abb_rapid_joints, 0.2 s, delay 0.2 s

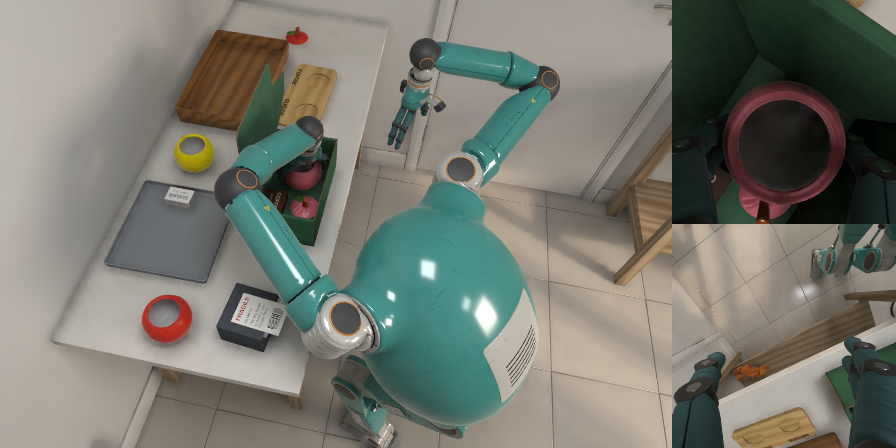R joints 125 126 -69 134 120 -101 -50, 310 -379 957, 1 0 -100, 0 100 0, 126, tips 0 -75 146, 12 74 147, -12 74 147. L joints 142 23 -99 85 -82 61 -32, 506 -159 830, 25 -16 -95, -56 -83 -1, 105, tips 0 62 146, 12 -59 147, -12 -59 147. Torso joints 331. Base. Camera -128 566 1968, 32 -46 -82, -79 -61 3
T_ROB_R: MoveAbsJ [125.4,125.7,-68.7,133.6,119.6,-100.9,-50.1], vmax, fine, tool0;
T_ROB_R: g_MoveTo 126.1;
T_ROB_R: Set_thumb [0.0,-74.9,145.6];
T_ROB_R: Set_index [11.5,73.6,146.7];
T_ROB_R: Set_middle [-11.5,73.6,146.7];
T_ROB_L: MoveAbsJ [141.7,22.9,-99.2,85.0,-82.0,60.7,-32.3], vmax, fine, tool0;
T_ROB_L: g_MoveTo 104.7;
T_ROB_L: Set_thumb [0.0,62.5,146.2];
T_ROB_L: Set_index [11.5,-59.4,146.9];
T_ROB_L: Set_middle [-11.5,-59.2,147.2];
Set_torso [331.1];
Set_base [0.0,0.0,0.0];

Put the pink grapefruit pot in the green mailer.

T_ROB_L: MoveAbsJ [141.6,22.8,-99.2,84.9,-82.1,60.7,-32.3], vmax, fine, tool0;
T_ROB_L: g_MoveTo 110.2;
T_ROB_L: Set_thumb [0.0,66.1,146.0];
T_ROB_L: Set_index [11.5,-62.3,146.7];
T_ROB_L: Set_middle [-11.5,-63.0,147.0];
Set_base [0.1,0.0,0.0];
